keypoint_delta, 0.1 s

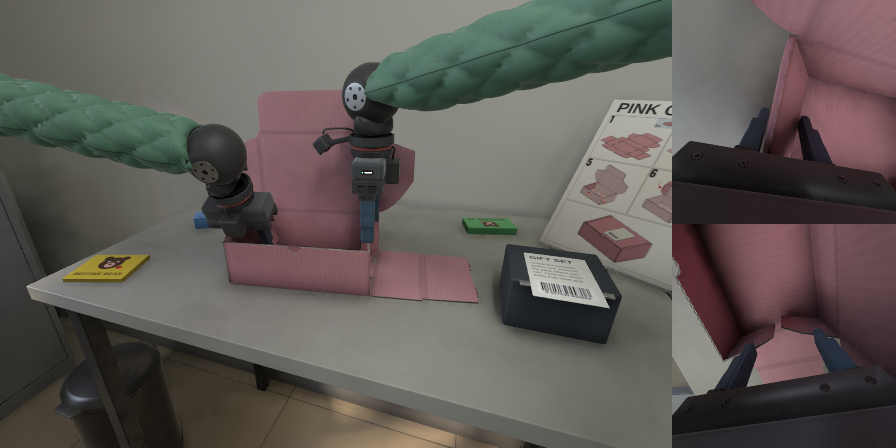R 52 234 550, 0 100 2, 20 -2 98, 77. L -158 291 589, 10 92 38, 98 -2 -20, 40. Base. Camera 321, -1 39 92, 100 3 0

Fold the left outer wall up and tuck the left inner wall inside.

R501514500499499491500502500 L501506500482502503506499498 B500500500
